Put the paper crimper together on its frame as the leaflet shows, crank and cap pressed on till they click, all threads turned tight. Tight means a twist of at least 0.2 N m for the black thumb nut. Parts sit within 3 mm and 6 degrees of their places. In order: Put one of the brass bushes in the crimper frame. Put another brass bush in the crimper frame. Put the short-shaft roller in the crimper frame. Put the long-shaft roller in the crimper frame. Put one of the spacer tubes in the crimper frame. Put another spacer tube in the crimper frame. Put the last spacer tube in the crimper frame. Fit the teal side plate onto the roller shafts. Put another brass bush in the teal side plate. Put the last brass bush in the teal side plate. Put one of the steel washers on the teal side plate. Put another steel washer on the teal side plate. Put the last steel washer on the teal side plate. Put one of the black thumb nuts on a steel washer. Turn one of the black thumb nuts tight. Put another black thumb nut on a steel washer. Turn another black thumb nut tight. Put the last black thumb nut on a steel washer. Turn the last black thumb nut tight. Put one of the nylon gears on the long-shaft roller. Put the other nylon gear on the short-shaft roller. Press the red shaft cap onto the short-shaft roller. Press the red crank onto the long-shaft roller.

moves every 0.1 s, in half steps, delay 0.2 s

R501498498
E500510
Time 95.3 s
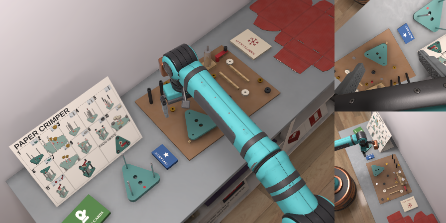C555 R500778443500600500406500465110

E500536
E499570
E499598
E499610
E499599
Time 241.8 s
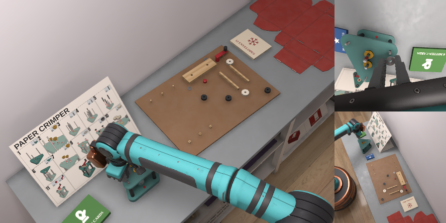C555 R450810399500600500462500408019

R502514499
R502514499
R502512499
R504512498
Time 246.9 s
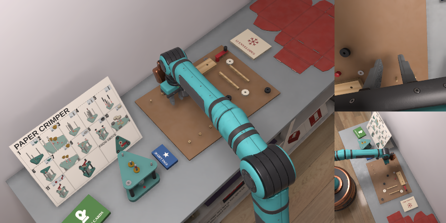C555 R494834497500600499419499441032

R549540603502512501500
R538530579500508500500
R524518550
R513506524501502498500
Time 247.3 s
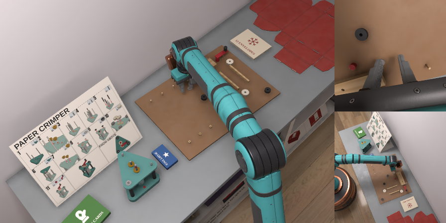C555 R503841516499600499414499448032

R505500508
hold
hold
hold
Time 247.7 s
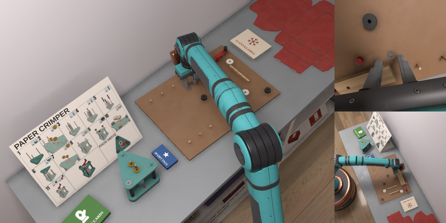C555 R506843521500600500414500449032

hold
R499498497
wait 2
R499500497
R498504499
R498508499
R498510499
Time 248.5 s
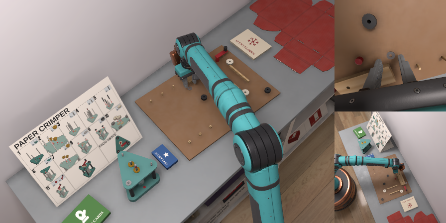C555 R505843521500600500414500449032

R499512497
R499512497
R499514497
R499514497
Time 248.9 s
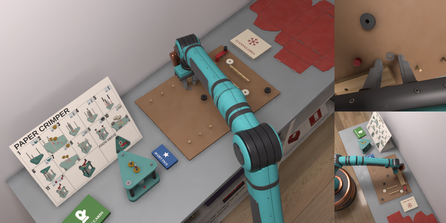C555 R505846521500600500414500449032

R501514498
R501512498
R501512498
R501512498
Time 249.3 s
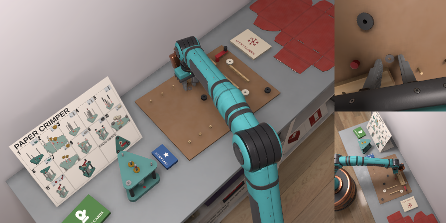C555 R505848521500600500414500449032

R501514498
R501514498
R501510498
R501498498
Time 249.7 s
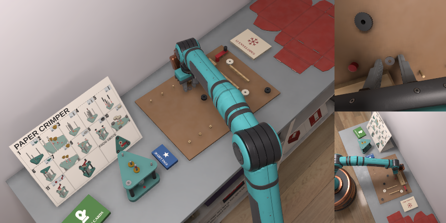C555 R505850521500600500414500449032

hold
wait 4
R501498498500500500497
R501498498500500500496
R501498498500500500497
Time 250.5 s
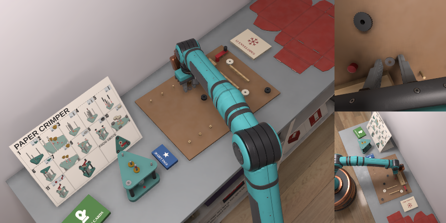C555 R505850521500600500414500449029

hold
R501498498500500500497
hold
R501498498500500500497
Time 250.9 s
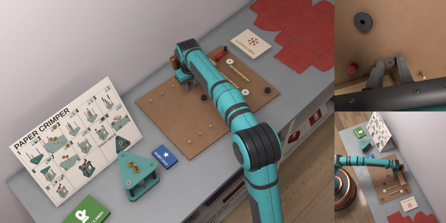C555 R505850521500600500414500449023

hold
R501498498500500500497
hold
hold
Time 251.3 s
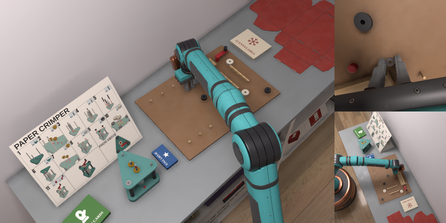C555 R505850521500600500414500449018

hold
R493490480
R484480456
R474466422
R466454396
R459446372
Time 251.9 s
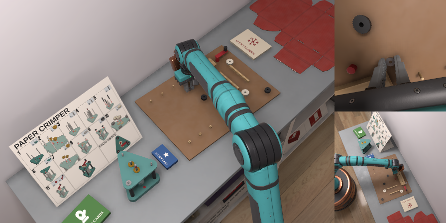C555 R504849517500600500414500449018

R452440356500498500500
R448436347
R446434343
R447434343
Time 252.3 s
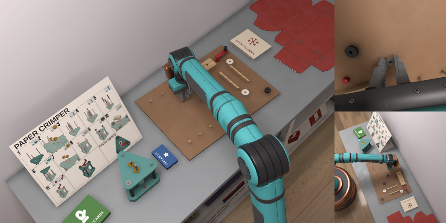C555 R497841498500600500414500449018

R447434343
R447434343499498502500
R447434343
R448434343
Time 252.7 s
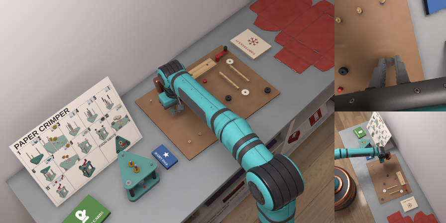C555 R487830470500600500414501448018

R448434342
R449434342498498499500
R449434342
R451438350
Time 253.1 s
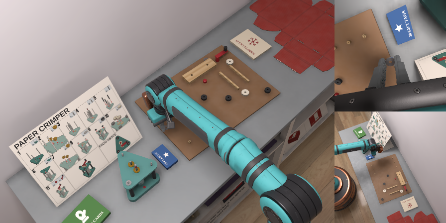C555 R480821448500600501415500448018

R455442364
R464452388
R471462414
R482476446
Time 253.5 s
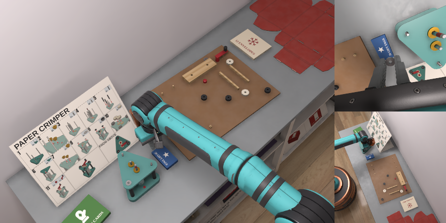C555 R471811423501600501415501447018

R492486471
R499494490499500502500
R502496497
hold
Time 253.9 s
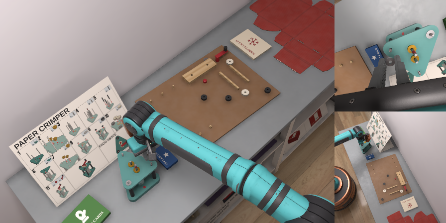C555 R469808416501600500415501447018

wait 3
R503496499
hold
hold
R503500499500500500497
R506504499
R507510497
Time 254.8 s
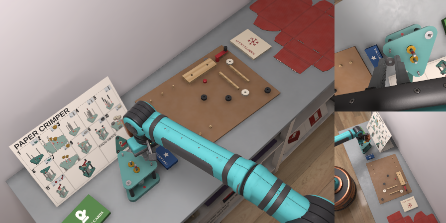C555 R469808416500600500415500447018

R508512495
R505512496
R505512496
R504512498
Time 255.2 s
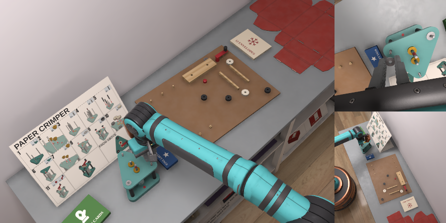C555 R470810416500600500415500447018

R504514498
R503512499
R501512498
R501512498
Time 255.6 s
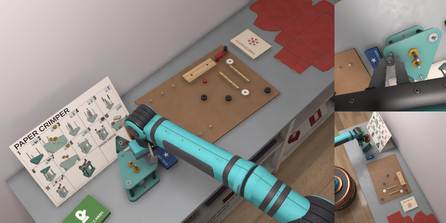C555 R470812416500600500415500447018

R501514498
R503514499
R503514499
R503512499
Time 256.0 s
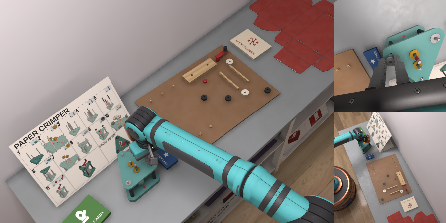C555 R470815416500600500415500447018

R503512499
R501512498
R501514498
R501514498
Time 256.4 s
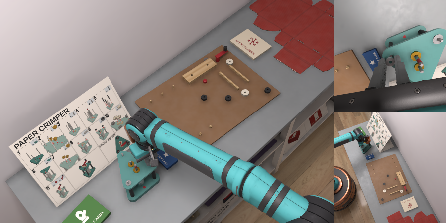C555 R470817416500600500415500447018

R503514499
R503514499
R503512499
R503496499
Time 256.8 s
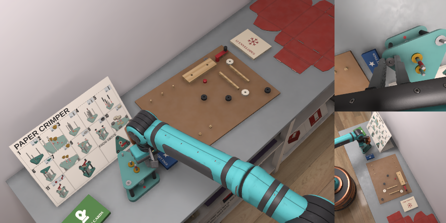C555 R470820416500600500415500447018

hold
hold
hold
hold
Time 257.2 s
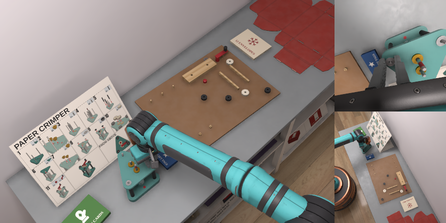C555 R470820416500600500415500447018

hold
R503498499500500500495
R503502499
R503506499
R503510499
R503512499
R503512499
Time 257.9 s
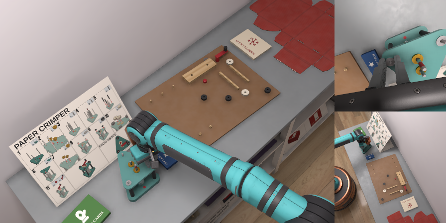C555 R470821416500600500415500447018

hold
hold
hold
hold
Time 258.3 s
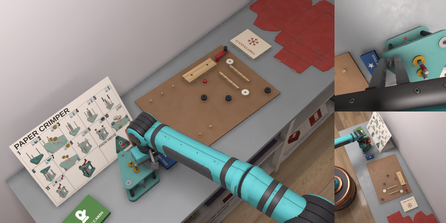C555 R470822416500600500415500447018

R504498498500500500510
R504498498500500500509
hold
hold
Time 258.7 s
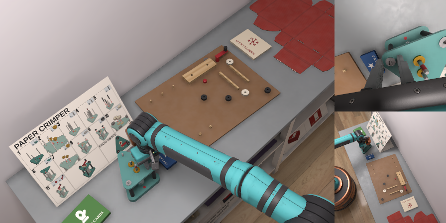C555 R470822416500600500415500447027

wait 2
R503476499
R503456507
R514444537500506500500
R529450575500514500505
R545472614500532500500
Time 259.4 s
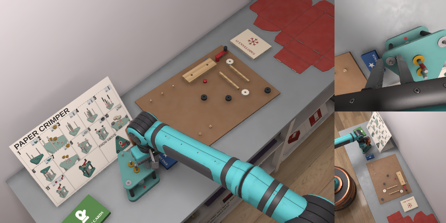C555 R470819416500600500415500447027

R554494641500550500500
R560514655500568500500
R563524659503582499500
R562530660503592499500
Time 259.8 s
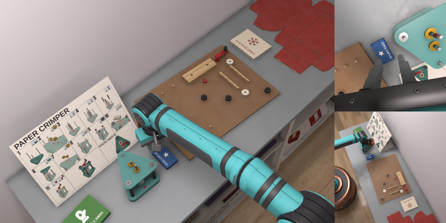C555 R476815434500600499407500463032

R562534659502600498500
R561534656502604498500
R560534653502606498500
R559532649502608500500
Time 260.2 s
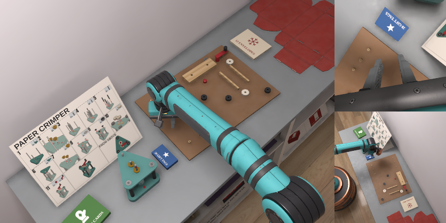C555 R486820459500600499401500513032

R556532645502608499500
R556532642502610499500
R554530642502608499500
R553530642501608499500
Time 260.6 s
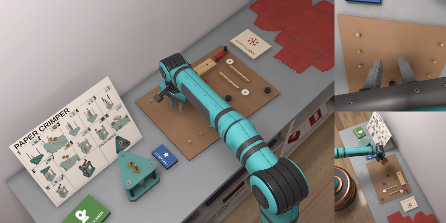C555 R496826486500600499430500571032

R554530643501608498500
R556532644501608498500
R556532646501608498500
R558532651502606498500
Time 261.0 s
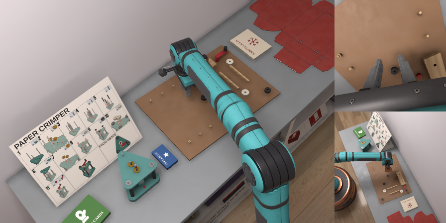C555 R503830506500600499475501597032

R560534656502606500500
R559534658502600500500
R560534658502592499500
R558532649502580499500
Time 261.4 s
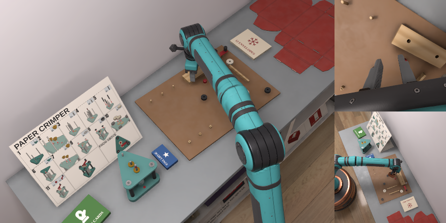C555 R512835530500600499533500594032

R552530634502566499500
R543524610500550500500
R532518585500536500500
R521510553
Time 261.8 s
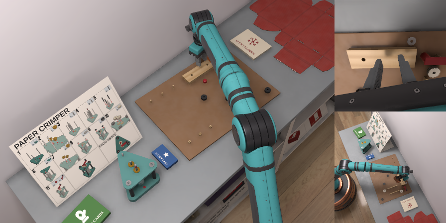C555 R521841554500600500570500571032

hold
hold
hold
hold
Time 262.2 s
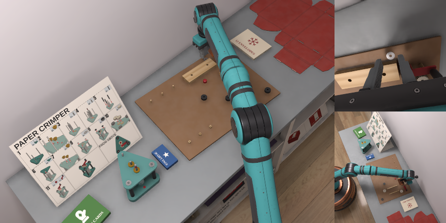C555 R524843563500600499578501562032

hold
hold
R497496498
hold
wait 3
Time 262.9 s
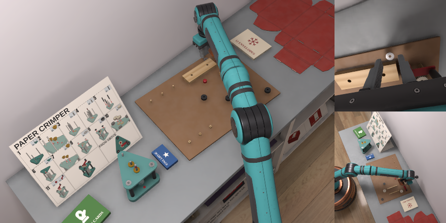C555 R524843563500600499578500562032

R498500496
R498504496
R498508496
R500512497500502500500
R500512497
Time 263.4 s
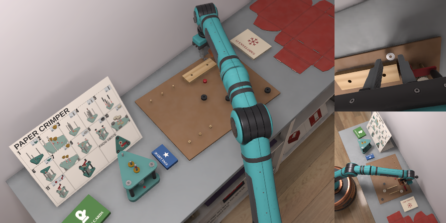C555 R524844563500600499578500562032

R500514497
R500512497
R500512497
R500512497
